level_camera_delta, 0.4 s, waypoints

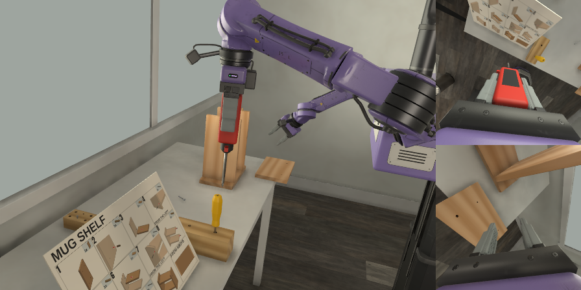R 308 515 1583, -48 76 43, -62 -64 44, 50. L 39 214 744, -2 100 1, 8 -1 100, 46. Base. Camera 1458, 3 34 94, 100 -7 0

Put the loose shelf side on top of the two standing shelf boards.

R590596491524483550500 L500499500500500500490 B500500500
